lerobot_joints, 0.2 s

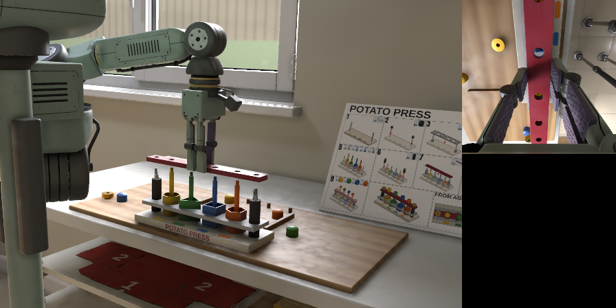R joints -64 111 61 126 55 99 13, 542 -44 964, 0 -1 -100, -100 -10 1, 29. Torso joints 571. Base. Camera -202 -748 1184, 75 63 -19, 65 -76 3
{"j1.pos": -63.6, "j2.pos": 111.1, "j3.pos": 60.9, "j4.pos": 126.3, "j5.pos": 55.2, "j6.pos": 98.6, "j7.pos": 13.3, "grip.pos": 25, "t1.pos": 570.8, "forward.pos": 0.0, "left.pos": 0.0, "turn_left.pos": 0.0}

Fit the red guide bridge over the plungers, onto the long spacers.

{"j1.pos": -63.9, "j2.pos": 110.8, "j3.pos": 61.2, "j4.pos": 126.9, "j5.pos": 56.0, "j6.pos": 98.1, "j7.pos": 13.3, "grip.pos": 17, "t1.pos": 570.9, "forward.pos": -0.1, "left.pos": 0.0, "turn_left.pos": 0.0}
